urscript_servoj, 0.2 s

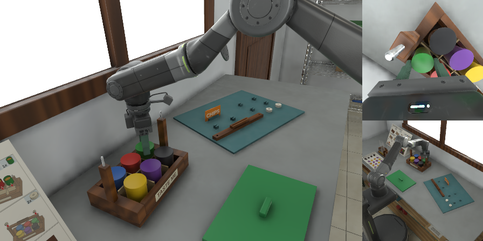R joints -14 72 39 0 69 -36, 768 106 92, 0 0 -100, -77 64 0, 58. Torso joints 531. Base. Camera 299 574 526, 50 -72 -48, -84 -54 -5
servoj([-0.2402, 1.2531, 0.6866, -0.0021, 1.2010, -0.6334])
rq_move(120)
set_torso([0.531])
set_base([0.000, 0.000, 0.0000])

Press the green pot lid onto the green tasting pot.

servoj([-0.2403, 1.2691, 0.6813, -0.0023, 1.1911, -0.6329])
rq_move(143)
